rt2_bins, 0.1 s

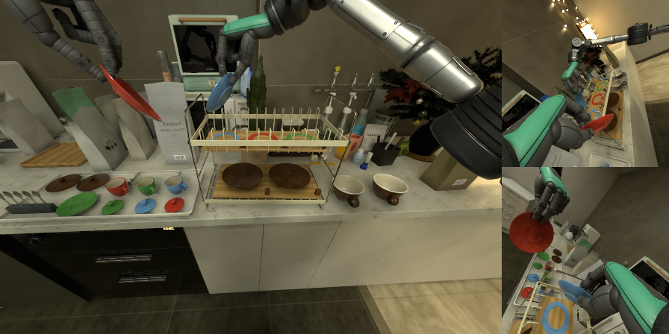R 580 53 406, 11 32 -94, 30 89 34, 0, tips 15 38 124, 23 53 125, 7 52 125, -10 43 56, -22 42 51. L 426 220 438, 14 -21 -97, -56 79 -25, 0, tips 16 -39 124, 24 -53 125, 7 -54 125, -10 -43 56, -22 -42 51. Base. Head 0 30. Camera 139 1 468, 81 0 -59, 0 -100 0

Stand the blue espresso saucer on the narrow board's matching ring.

0 133 130 120 128 128 128 255 128 128 128 128 128 128 128 128 128 128 128 128 128 128 128 128 128 128 128 128 128 255 128 128 128 128 128 128 128 128 128 128 128 128 128 128 128 128 128 128 128 128
